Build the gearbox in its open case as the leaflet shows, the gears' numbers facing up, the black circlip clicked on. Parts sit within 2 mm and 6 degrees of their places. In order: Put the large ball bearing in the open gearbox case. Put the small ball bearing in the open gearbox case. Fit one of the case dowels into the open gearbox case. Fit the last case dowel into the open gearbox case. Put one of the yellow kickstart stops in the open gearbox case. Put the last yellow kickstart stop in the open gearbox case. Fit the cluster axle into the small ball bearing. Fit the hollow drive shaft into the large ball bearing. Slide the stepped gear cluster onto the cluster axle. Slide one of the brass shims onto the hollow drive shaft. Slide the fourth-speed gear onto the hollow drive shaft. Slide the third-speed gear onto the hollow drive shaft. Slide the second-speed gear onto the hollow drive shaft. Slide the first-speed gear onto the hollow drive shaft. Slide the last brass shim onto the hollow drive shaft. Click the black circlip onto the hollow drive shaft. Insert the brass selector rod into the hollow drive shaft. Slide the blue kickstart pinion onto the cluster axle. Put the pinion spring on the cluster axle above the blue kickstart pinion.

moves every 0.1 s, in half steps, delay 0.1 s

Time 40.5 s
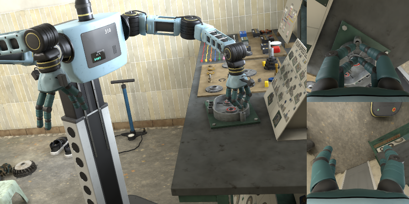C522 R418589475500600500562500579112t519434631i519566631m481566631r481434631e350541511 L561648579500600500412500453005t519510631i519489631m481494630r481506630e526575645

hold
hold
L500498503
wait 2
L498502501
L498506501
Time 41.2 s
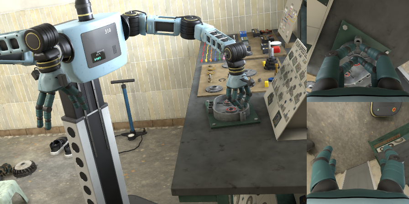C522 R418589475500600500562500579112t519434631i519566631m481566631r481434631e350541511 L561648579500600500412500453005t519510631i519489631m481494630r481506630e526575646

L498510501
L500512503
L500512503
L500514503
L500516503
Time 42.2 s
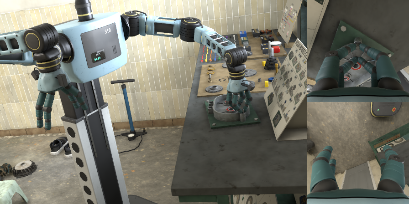C522 R418589475500600500562500579112t519434631i519566631m481566631r481434631e350541511 L561652579500600500412500453004t519510631i519489631m481494630r481506630e525577644

Lt500496498i500508497m500505497r500495497
Lt499500500i500501500m500499500r500499500
Lt500502500i500498500m500498500r500502500
Lt500504500i500496500m500496500r500504500
Lt500508499i500491499m500490500r500511500
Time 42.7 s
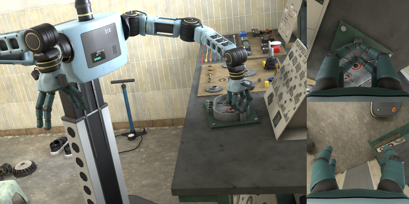C522 R418589475500600500562500579112t519434631i519566631m481566631r481434631e350541511 L561652579500600500412500453009t518513631i519487631m481492630r481508630e525577644

Lt500508500i500492500
Lt500504500i500496500m500492501r500508501
hold
L497484502
L498458504
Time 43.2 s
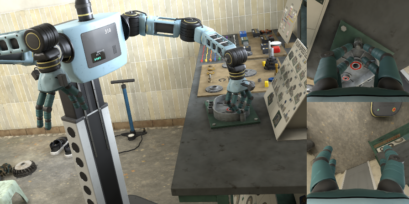C522 R418589475500600500562500579112t519434631i519566631m481566631r481434631e350541511 L561652579500600500412500453022t518519631i519481631m481482631r481518631e525577645

L497434522m500499500r500501500
L494422552
L491434587501498502500
L488462617501496502500
L487490635
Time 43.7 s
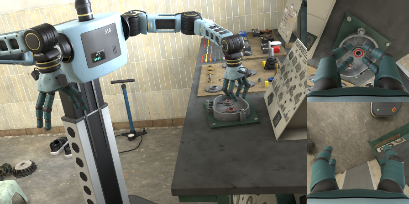C522 R418589475500600500562500579112t519434631i519566631m481566631r481434631e350541511 L560639590501600500412501453022t518519631i519481631m481481631r481519631e527571659

L486506644501496502500
L485514645500496503500
L485516645500496503500
L485516645501496502500
L485514645501496502500
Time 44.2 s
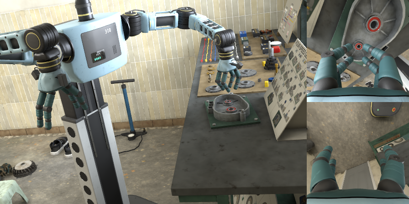C522 R418589476500600500562500579112t519434631i519566631m481566631r481434631e350541511 L558642619501600499413500450022t518519631i519481631m481481631r481519631e522570685

L483516646501496502500
L485516645501496502500
L485516645501496502500
L485514645501496502500
L485514645501496502500
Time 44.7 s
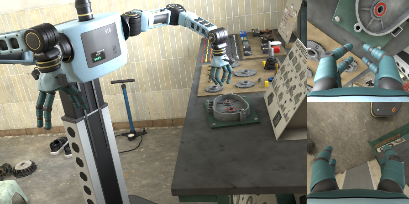C522 R418589476500600500562500579112t519434631i519566631m481566631r481434631e350541511 L555645649500600500415500448022t518519631i519481631m481481631r481519631e508566705

L485514645
L485514642500496500500
L485514642502496499500
L485514642503496500500e436484541
L485514645503496500500
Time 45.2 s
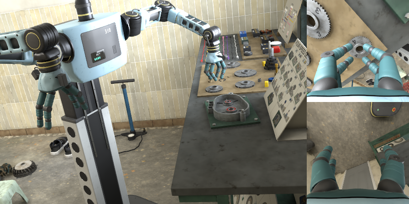C522 R418589476500600500562500579112t519434631i519566631m481566631r481434631e350541511 L552648678500600500416500446022t518519631i519481631m481481631r481519631e494561717

L485514642500496500500
L483516643500496500500
L485514642500496500500
L484514641502496499500
L486512626502496499500e473500511
